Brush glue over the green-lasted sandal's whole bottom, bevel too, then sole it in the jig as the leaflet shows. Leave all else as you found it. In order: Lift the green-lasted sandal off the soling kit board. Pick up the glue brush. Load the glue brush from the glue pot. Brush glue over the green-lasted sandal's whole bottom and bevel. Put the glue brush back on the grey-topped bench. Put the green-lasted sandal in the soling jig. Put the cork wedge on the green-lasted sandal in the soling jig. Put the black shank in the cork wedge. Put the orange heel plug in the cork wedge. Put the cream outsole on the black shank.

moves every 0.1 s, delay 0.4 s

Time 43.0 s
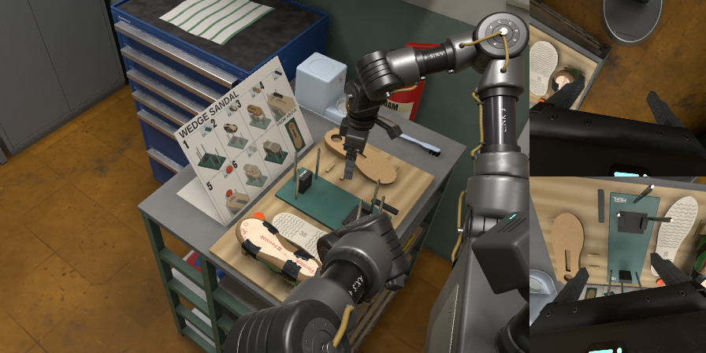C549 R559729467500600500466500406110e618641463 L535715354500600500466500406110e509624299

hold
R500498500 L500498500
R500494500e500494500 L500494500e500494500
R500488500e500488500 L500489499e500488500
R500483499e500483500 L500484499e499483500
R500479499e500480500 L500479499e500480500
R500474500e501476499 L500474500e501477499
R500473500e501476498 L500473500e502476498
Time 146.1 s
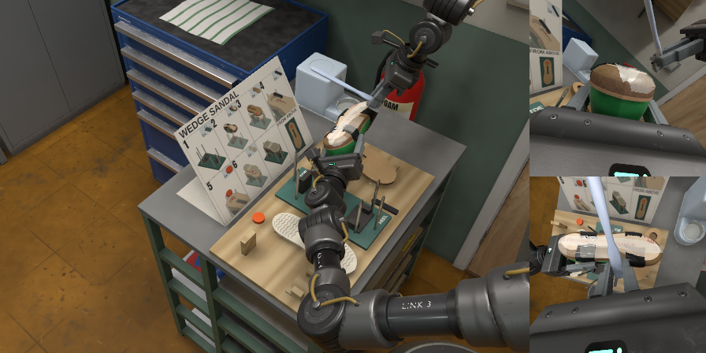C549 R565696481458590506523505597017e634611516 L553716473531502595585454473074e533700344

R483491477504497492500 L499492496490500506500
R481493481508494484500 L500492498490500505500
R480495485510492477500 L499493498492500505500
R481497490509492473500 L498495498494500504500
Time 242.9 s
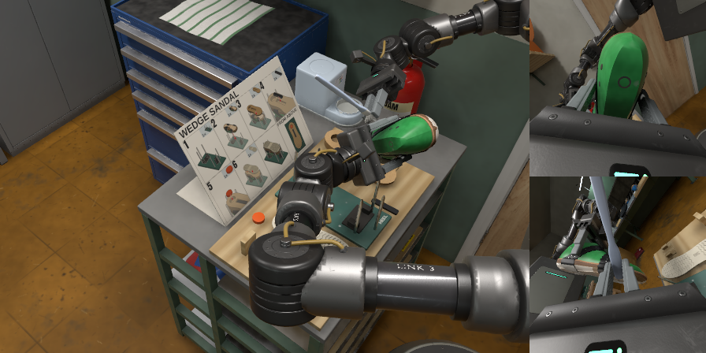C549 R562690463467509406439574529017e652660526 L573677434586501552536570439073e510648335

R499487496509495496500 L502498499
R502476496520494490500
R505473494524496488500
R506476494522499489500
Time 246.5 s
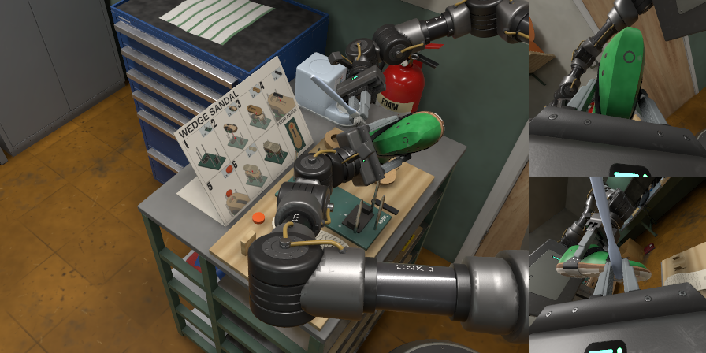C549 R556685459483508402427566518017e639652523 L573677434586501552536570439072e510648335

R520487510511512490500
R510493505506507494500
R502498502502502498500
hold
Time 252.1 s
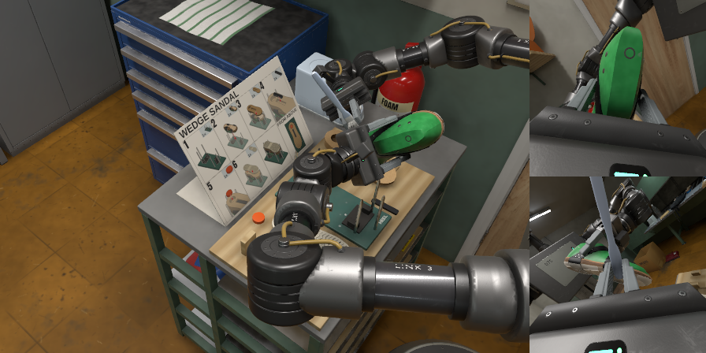C549 R550690456504477403417553484017e620679504 L572677434585501552536570439072e510648335

R514479494520503494500
R516479493519506494500
R517481492515507495500
R518482490511506496500
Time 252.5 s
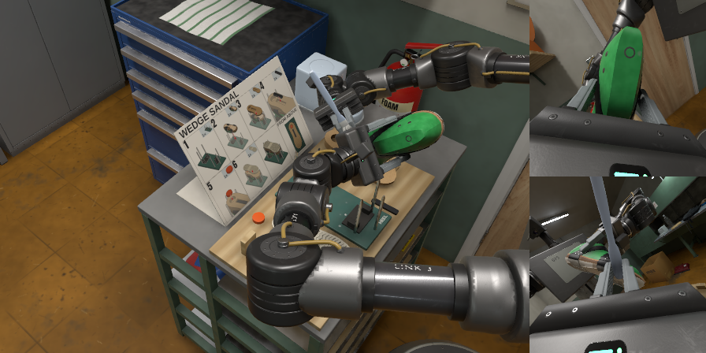C549 R549690456506477403417552483017e621674507 L572677434586501552536570439072e510648335

R519484489508504497500
R517488491505502498500
R512492493503501499500
R502498498501500501500
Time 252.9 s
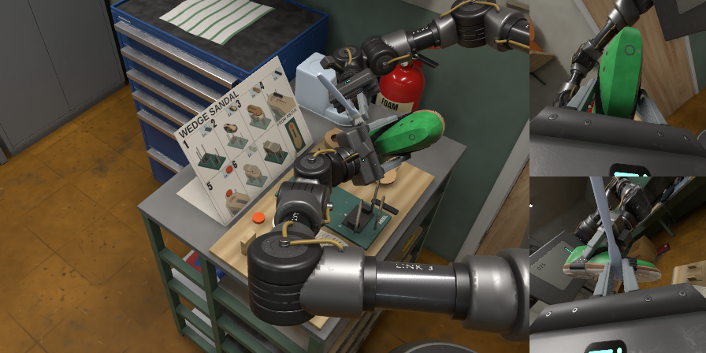C549 R556681453497501400421561503017e631652520 L573677434586501552536570439072e510648335

R493504502498498502500
R485509505495495503500
R480512506494493504500
R479514505490491505500
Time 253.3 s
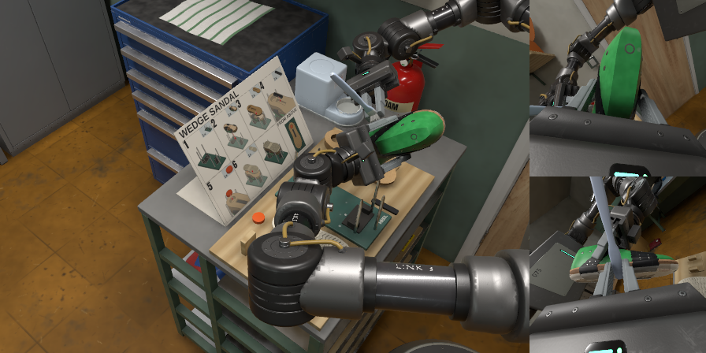C549 R562677450493508401422562510017e636646522 L573677434585501552536570439072e510648335

R481515504487491507500
R485514502486493506500
R490509500489495505500
R498501498497498502500
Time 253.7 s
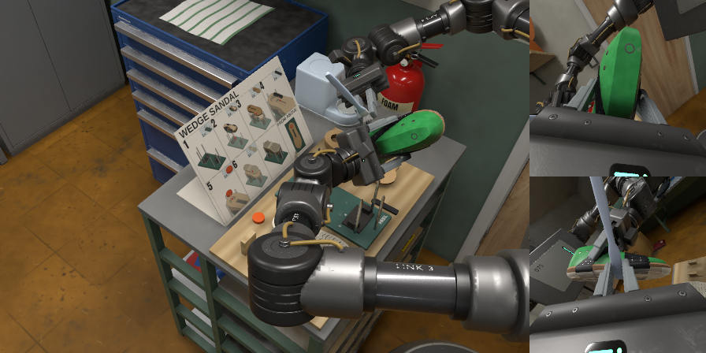C549 R556681452501501400419558499017e626657516 L573677434585501552537570439072e510648335

R506493497505501499500
R513487495511504497500
R518485494512506497500
R520485493510506498500
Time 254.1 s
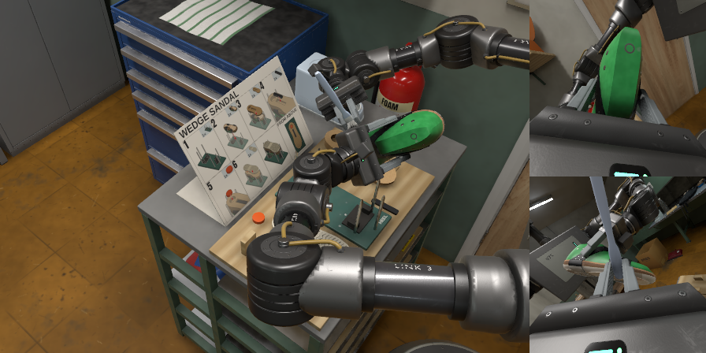C549 R550686453511485402416551482017e618670507 L572677434585501552537570439072e510648335

R520486492506505499500
R518488494504503499500
R515490499503502499500
R510493505502502499500
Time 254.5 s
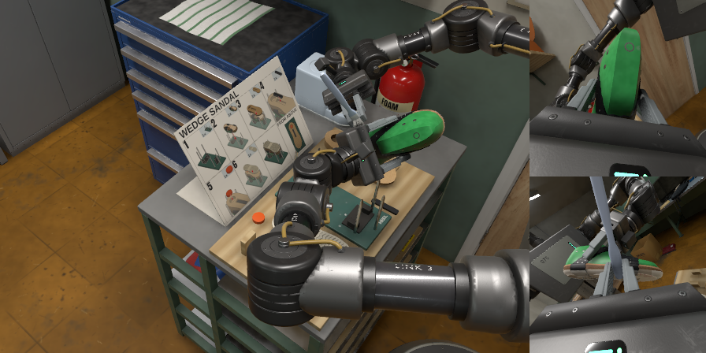C549 R555680451505498400417555495017e626654517 L573677434585501552536570439072e510648335

R507496508501502498500
R500501511502505496500
R493506515504508495500
R489513522504511494500
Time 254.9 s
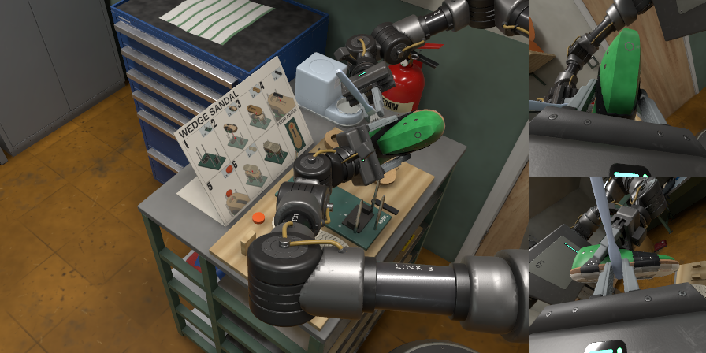C549 R562676450500504400418557503017e634647521 L572677434586501552536570439072e510648335

R487519530503512494500
R491525534500509495500
R496527534497506497500
R500524527496505499500
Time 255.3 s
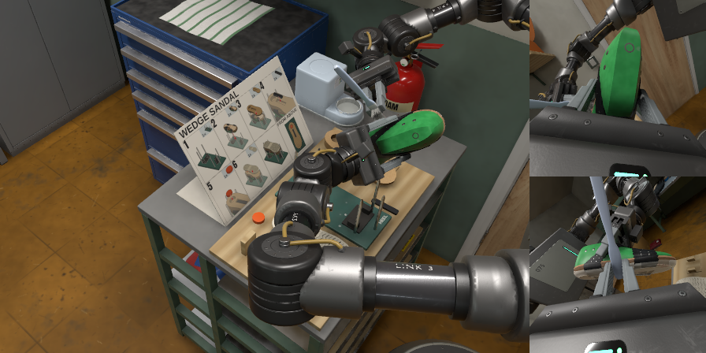C549 R561677455491508401422561512017e638645523 L573677434586501552536570439072e510648335

R502518518496504500500
R503510508
hold
hold
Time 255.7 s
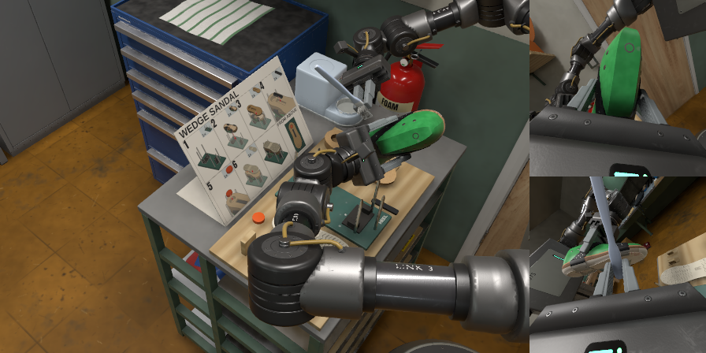C549 R558688469480508402428566520017e641653523 L573677434586501552536570439072e510648335

hold
hold
hold
hold
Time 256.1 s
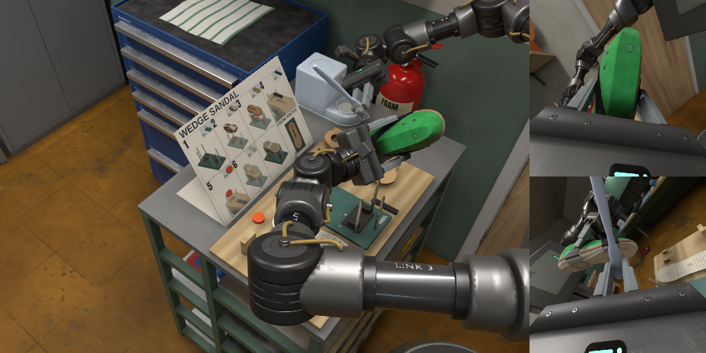C549 R558691473477505403428567520017e642656523 L573677434586501552536570439072e510648335

hold
R497500496498498503500 L501498499501501500500
R493501492496496506500 L501498499501502499500
R489503487493493509500 L500498499501503499500
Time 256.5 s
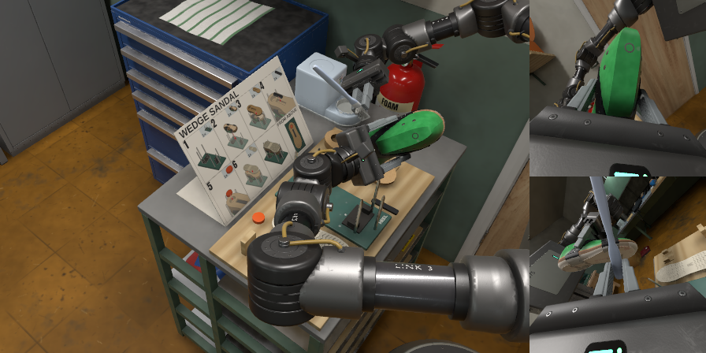C549 R558691473477506403428567520017e641656523 L573677434586501552536570439072e510648335

R486503483491492511500 L500499499501503499500
R487502482489493511500 L501498498502503499500
R491500483488495510500 L502498497502504499500
R497498484485498507500 L502497497502505499500
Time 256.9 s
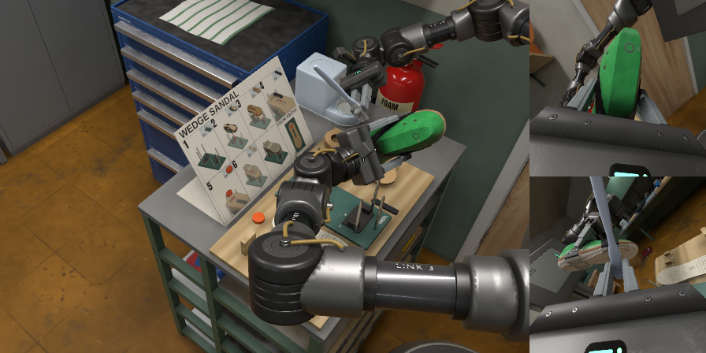C549 R556691471481501402424563515017e636662520 L573676434587500550536570438072e510648336

R501496487484500504500 L503498498502505498500
R503496491487501502500 L503498498502504498500
R502497495491501501500 L502498498502504498500
R501498497495501501500 L501498498502504499500
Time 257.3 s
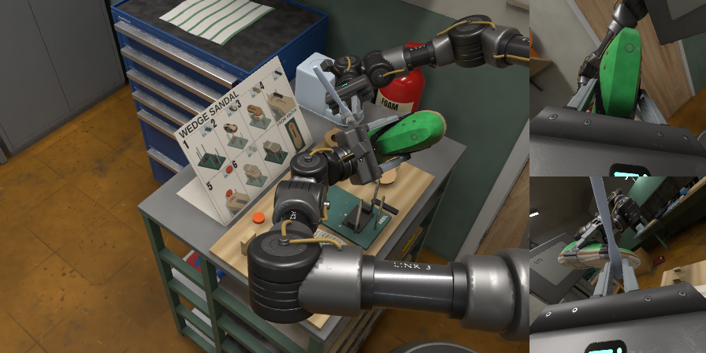C549 R551692464492482402415552498017e629677511 L573676433589498545533571438072e511650338

L501498499502503499500
R500500499 L501498499502502499500
L501498499501502499500
R500499496 L501498499
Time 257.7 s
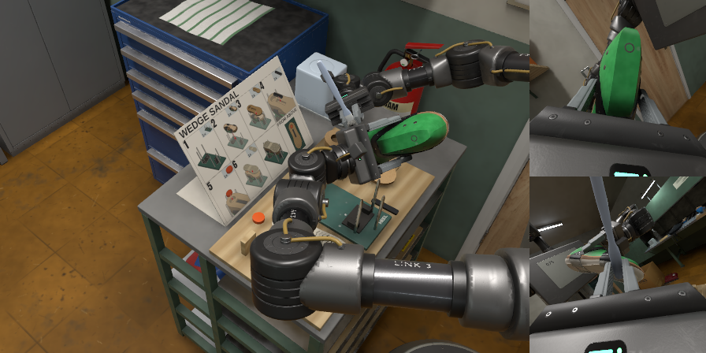C549 R552691461492467406413549491017e630685507 L574676432592495540531572438072e511651339

R500498493501500500500
R501493491505498499500
R503488491510497497500
R506483492513498496500
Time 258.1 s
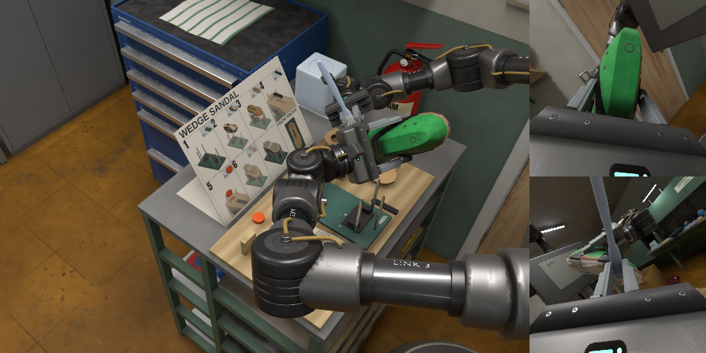C549 R552691460491465407413548490017e630686507 L574675432593493536530572438072e511653340

R510482494514501495500
R513482494513503495500
R514484493511504495500
R512487493509503496500
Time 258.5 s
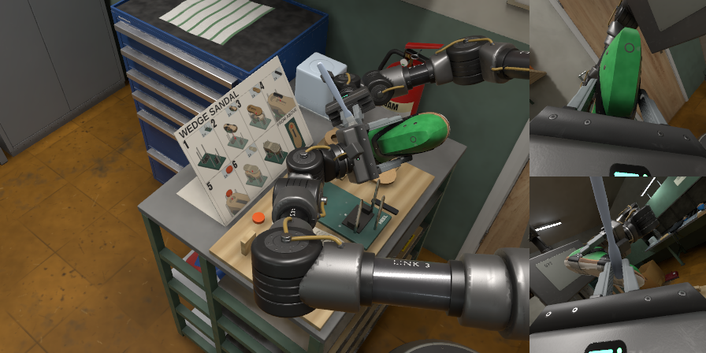C549 R553688456493474404414551493017e631676512 L574675432593493536530572438072e511653341

R508491494507501498500
R501498498501499501500
R493504502495497503500
R487510504491494505500
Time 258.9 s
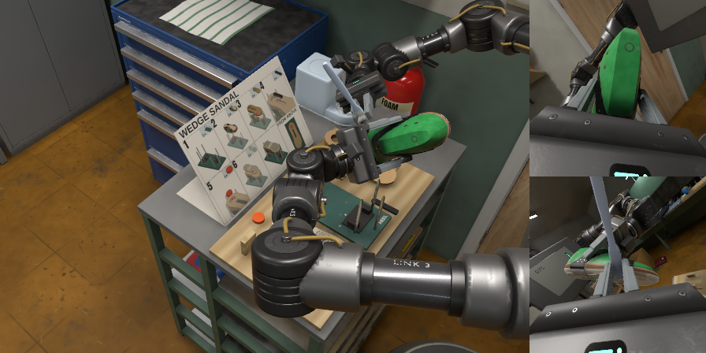C549 R558681454487492401418558506017e637658521 L574675432593493536530572438072e511653340

R483514504488492507500 L500499500
R482516502485492508500
R484517500484494508500
R488515498485497507500
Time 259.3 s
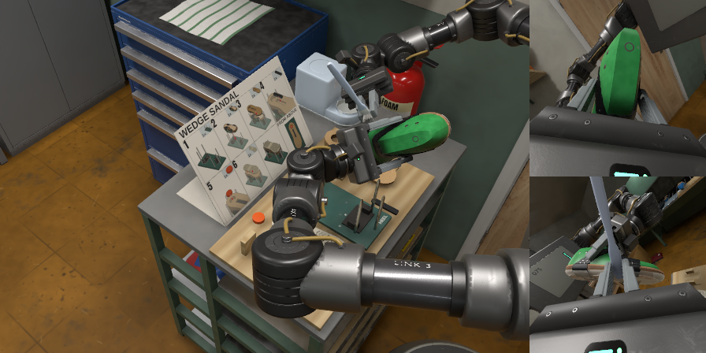C549 R558680453489493401418557505017e636659521 L574675432593493536530572438072e511653340

R493510498487499505500
R499501498496499502500
R504493498506499499500
R509486497512500497500
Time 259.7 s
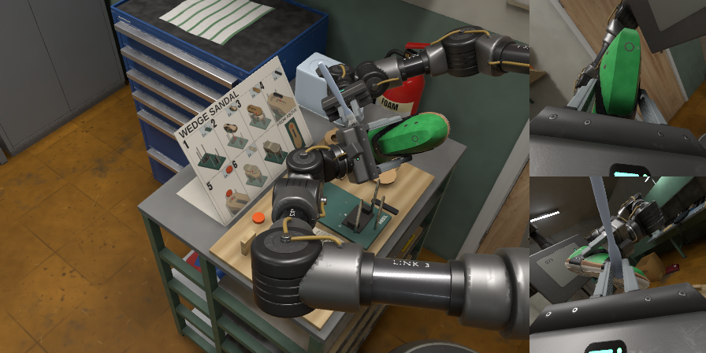C549 R550687455502471404412545484017e622683503 L574675432593493536530572437072e511653340

R513483496514502496500
R515482495514504496500
R516483495512504496500
R516487497510504497500
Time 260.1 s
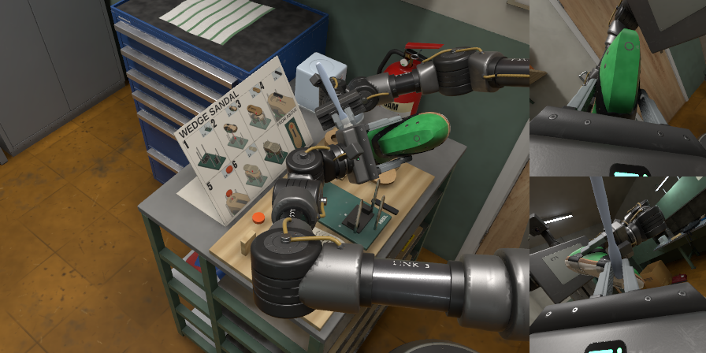C549 R550687454504470405412544482017e622679506 L574675432593493536530572438072e511653340

R514491500509503497500
R511494504506503497500
R509496507504503497500
R511493509508507497500
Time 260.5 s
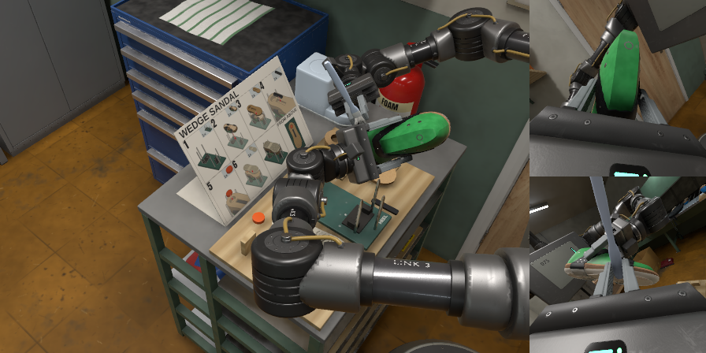C549 R556680452498488401414551496017e631661518 L574675432593493536530572438072e511653340

R515489509512510496500
R518486512514511496500e536456514
R517486514514509496500e534463510
R511491510509505498500e521478505
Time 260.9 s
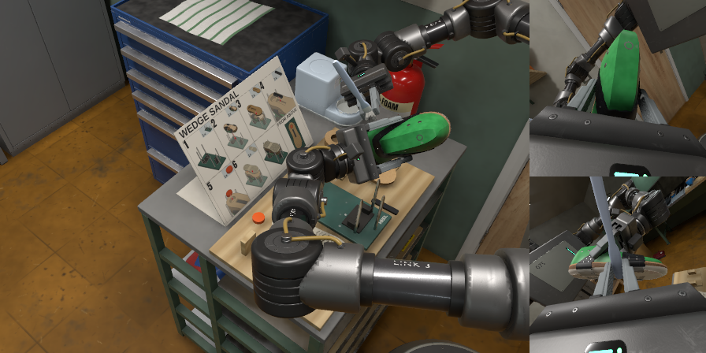C549 R560678454492497400417555505017e638651523 L574675432593493536530572438072e511653340

Re507490501
hold
hold
hold
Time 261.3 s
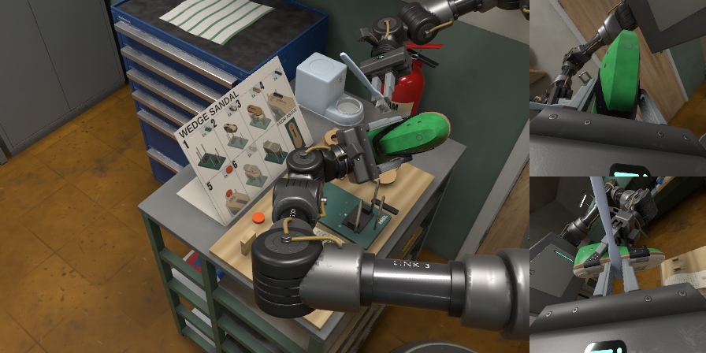C549 R566673459479515403422556526017e649638527 L574675432593493536530572438072e511653340

hold
hold
hold
hold
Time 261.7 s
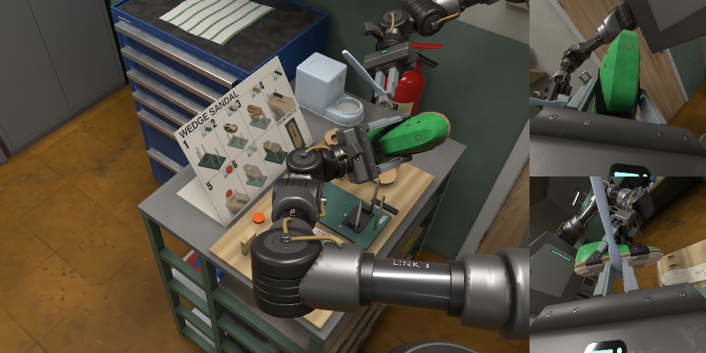C549 R567672460478518404422556529017e651636527 L573675432593493536530572438072e511653340

hold
hold
hold
hold
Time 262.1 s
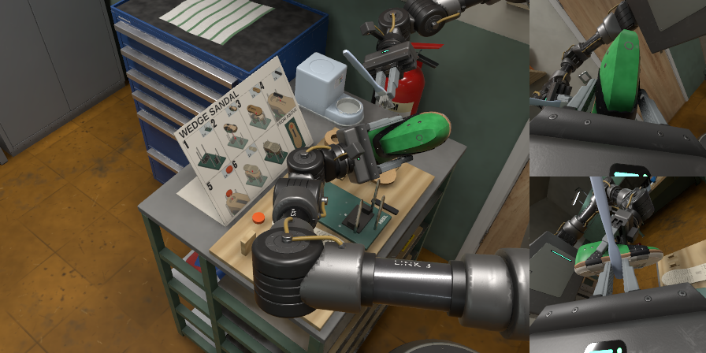C549 R567672460477518404422556529017e651636527 L574675432593493536530572438072e511653340

hold
hold
hold
R493505497496498501500
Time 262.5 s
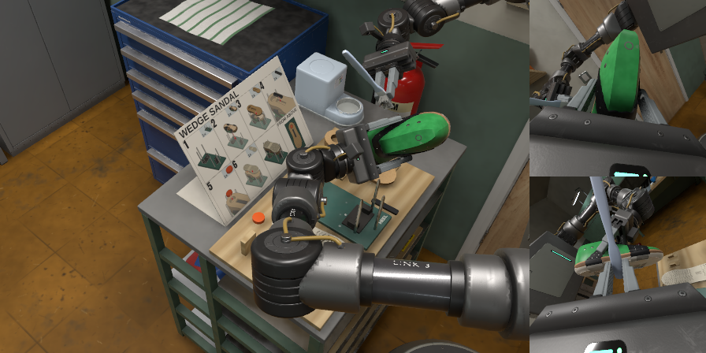C549 R567672460477518404422556529017e651636527 L574675432593493536530572438072e511653340

R485512494491496502500
R476519492483492505500
R472521492477489507500
R477521494479490507500
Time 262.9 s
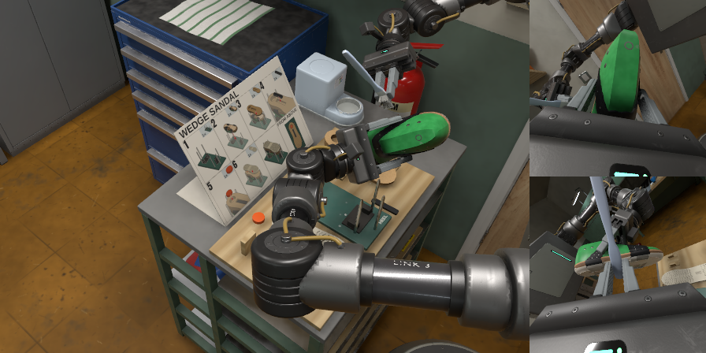C549 R567672460478517404422556528017e649637527 L574675432593493536530572438072e511653340

R485516495484494505500
R494507494491497503500
R500500491
R504494490502502500500
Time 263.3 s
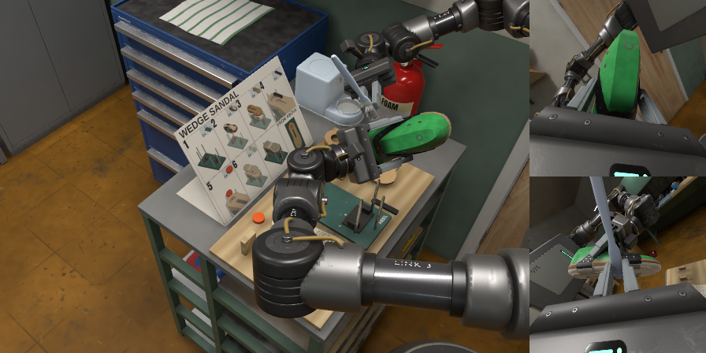C549 R557680457491491401416554503017e633664518 L574675432593493536530572438072e511653340

R507491491504503498500
R508490494505503498500
R507492495505502499500
R503496497502500500500
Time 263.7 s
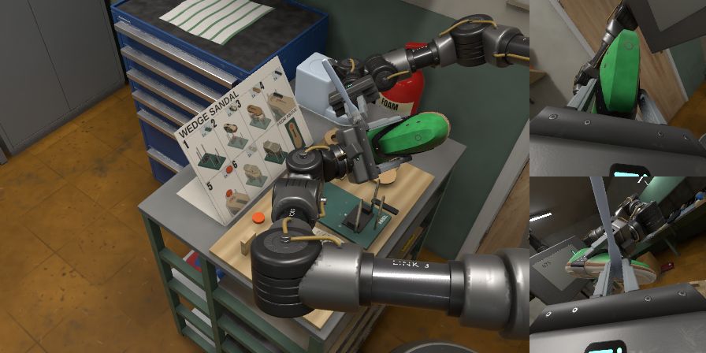C549 R554683454495480402414551494017e631670515 L574675432593493536529572438072e511653340

R498501499498498501500
R493506501495496503500
R489508501495495504500
R491507500495495503500
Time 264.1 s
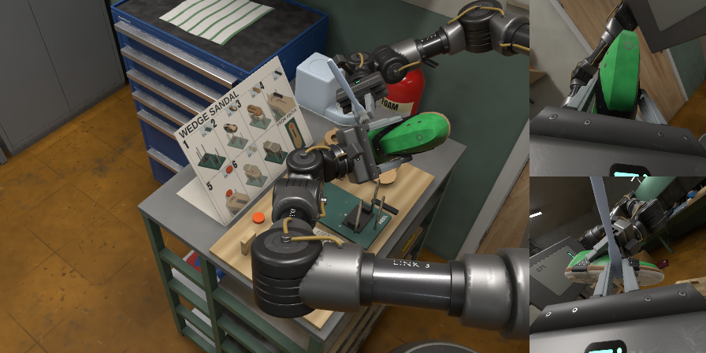C549 R557679452491487401415552501017e634663519 L574675432593493536530572438072e511653340

R494504499496497502500
R500501498499499501500
R504497497502501500500
R508493496503503499500
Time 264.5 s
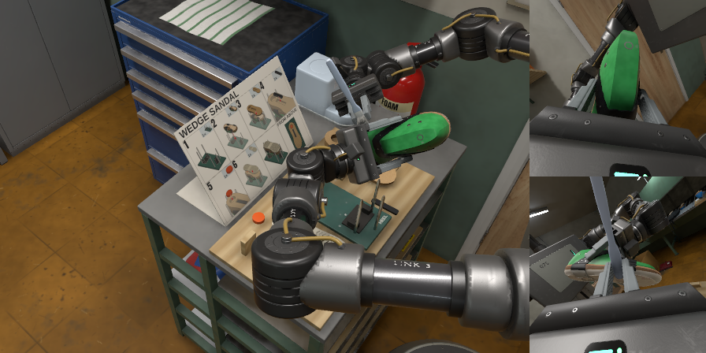C549 R554682452497481402413549493017e628671513 L574675432593493536530572437072e511653340

R509490496504503498500
R508492496504503498500 L501499500501501500500
R505495497503501499500
R499500498499498501500 L500499500
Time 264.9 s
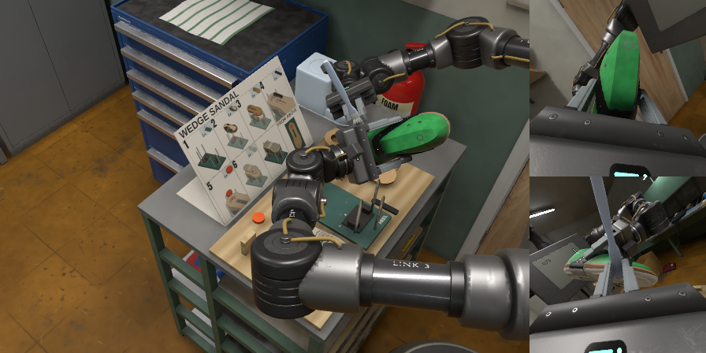C549 R554682452498480402413548492017e629670514 L574675432593493536530572437072e511653340

R493505500496496503500
R489509503494495504500
R488510506493496503500
R493508509495498501500
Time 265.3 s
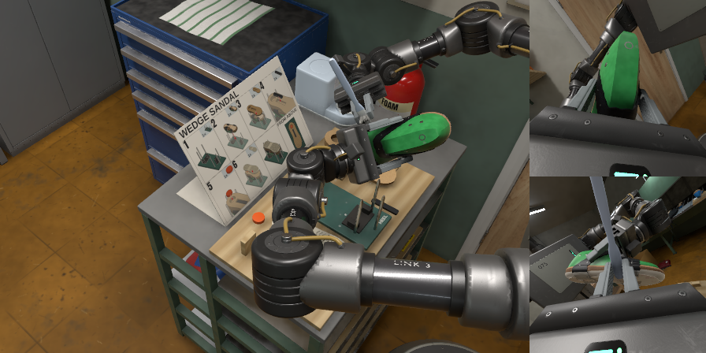C549 R556679451495485401413550497017e631665517 L574675432593493536529572438072e511653340

R499504511498501500500
R507496508505503498500
R514489505513505496500
R524480504521509493500
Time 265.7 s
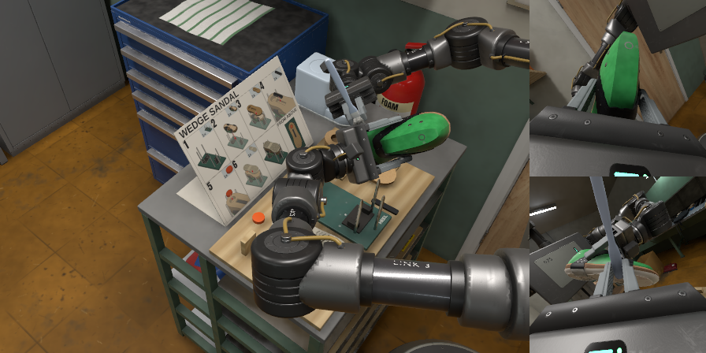C549 R552683453502477403412546487017e625675510 L574675432593493535529573438072e511653341

R531477506525513492500
R531478508522512493500
R526483507515507496500
R514490504508503498500
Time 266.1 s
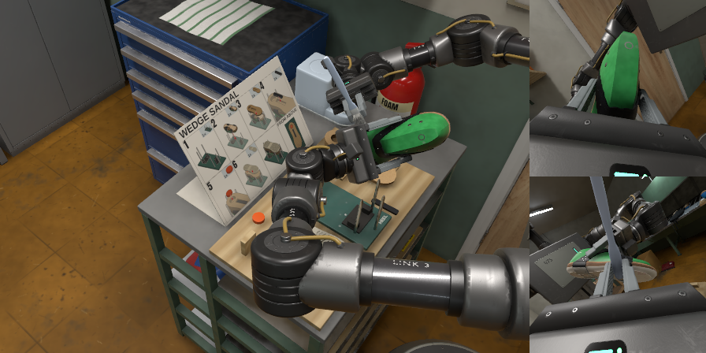C549 R555680456496488401414550497017e633659519 L574675432593493535529573438072e511653341

R504497502
hold
hold
hold
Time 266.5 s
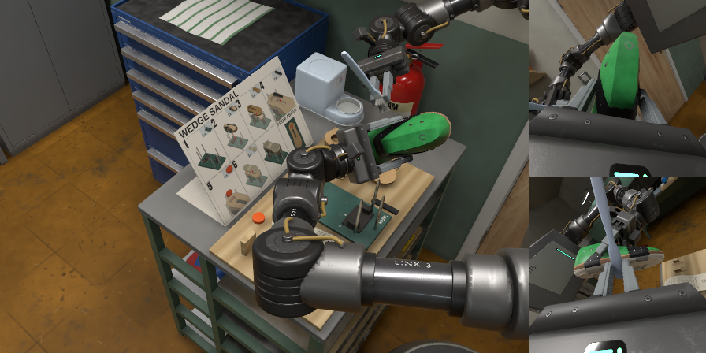C549 R567672459481515403419554524017e648635526 L574675431593493535529573438072e511653341

hold
hold
hold
hold
